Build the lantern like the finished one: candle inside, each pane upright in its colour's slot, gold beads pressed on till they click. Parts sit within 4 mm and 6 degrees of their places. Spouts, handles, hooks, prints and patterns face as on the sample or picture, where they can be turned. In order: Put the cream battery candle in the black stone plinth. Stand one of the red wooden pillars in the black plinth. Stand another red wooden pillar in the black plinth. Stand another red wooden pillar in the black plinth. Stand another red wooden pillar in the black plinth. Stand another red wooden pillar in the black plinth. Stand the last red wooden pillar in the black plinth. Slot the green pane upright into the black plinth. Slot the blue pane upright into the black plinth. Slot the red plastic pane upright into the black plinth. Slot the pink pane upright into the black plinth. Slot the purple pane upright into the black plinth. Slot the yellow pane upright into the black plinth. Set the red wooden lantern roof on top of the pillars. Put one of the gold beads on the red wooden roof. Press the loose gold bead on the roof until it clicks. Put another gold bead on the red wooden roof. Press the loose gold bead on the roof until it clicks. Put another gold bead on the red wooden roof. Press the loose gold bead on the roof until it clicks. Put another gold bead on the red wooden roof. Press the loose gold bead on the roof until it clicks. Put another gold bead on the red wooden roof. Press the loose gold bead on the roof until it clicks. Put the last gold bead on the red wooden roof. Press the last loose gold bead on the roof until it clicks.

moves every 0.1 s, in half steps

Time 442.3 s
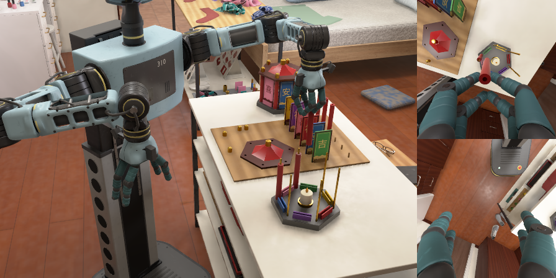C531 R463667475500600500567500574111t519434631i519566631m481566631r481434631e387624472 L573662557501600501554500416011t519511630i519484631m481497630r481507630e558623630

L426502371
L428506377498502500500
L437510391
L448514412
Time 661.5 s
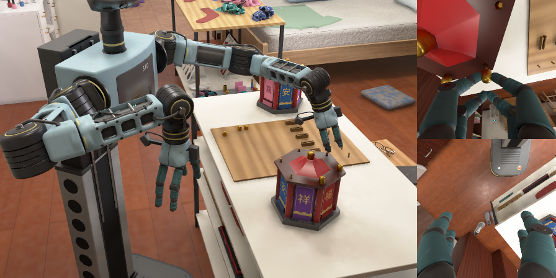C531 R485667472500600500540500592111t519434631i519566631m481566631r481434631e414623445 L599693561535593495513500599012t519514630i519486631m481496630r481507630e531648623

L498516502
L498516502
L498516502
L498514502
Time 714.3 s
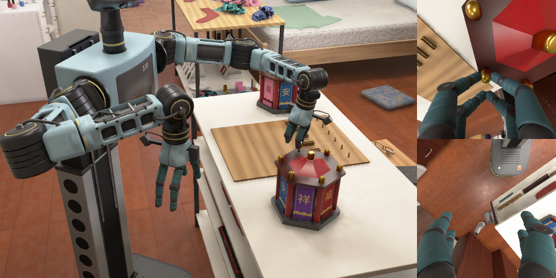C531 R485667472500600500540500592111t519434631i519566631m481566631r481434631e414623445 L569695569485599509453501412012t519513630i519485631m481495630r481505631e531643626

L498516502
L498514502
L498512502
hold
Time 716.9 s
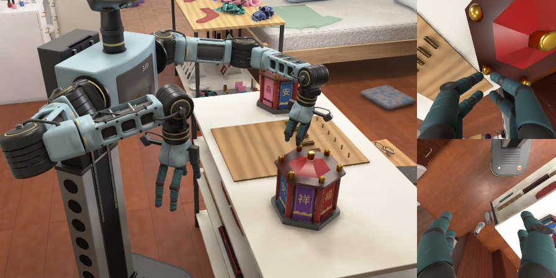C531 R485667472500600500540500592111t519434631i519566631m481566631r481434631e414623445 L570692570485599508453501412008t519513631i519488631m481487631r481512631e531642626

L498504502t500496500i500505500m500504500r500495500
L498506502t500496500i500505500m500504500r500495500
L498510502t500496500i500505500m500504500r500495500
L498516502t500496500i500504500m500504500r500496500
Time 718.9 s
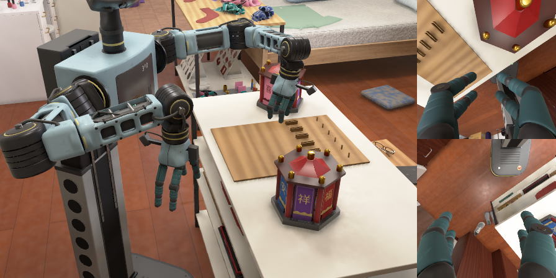C531 R484667472500600500540500592111t519434631i519566631m481566631r481434631e414623445 L555672576486599508453501412034t519525631i519476631m481476631r481524631e529630638

L428452537e480464551
L447464527
L463476518
L476484511
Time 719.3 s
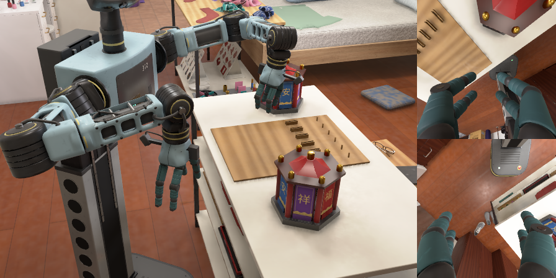C531 R485667472500600500540500592111t519434631i519566631m481566631r481434631e414623445 L547667580485599508453500412034t519525631i519475631m481475631r481525631e527626646

hold
L492496504
hold
hold
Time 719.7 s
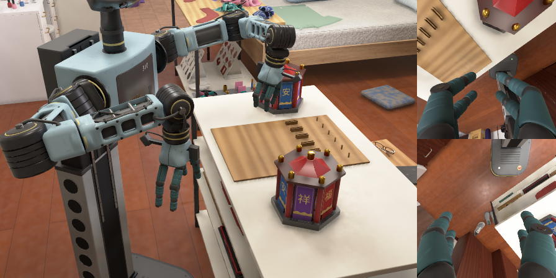C531 R485667472500600500540500592111t519434631i519566631m481566631r481434631e414623445 L546666581485598508453500412034t519525631i519475631m481475631r481525631e526625646

hold
hold
hold
hold
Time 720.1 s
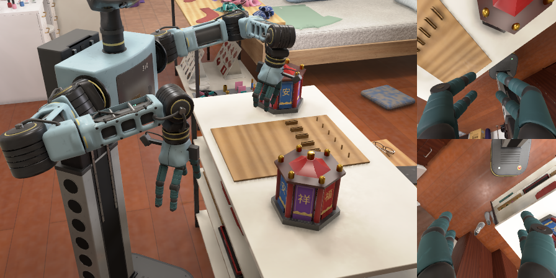C531 R485667472500600500540500592111t519434631i519566631m481566631r481434631e414623445 L546666581485598508453500412034t519525631i519475631m481475631r481525631e526625646

done
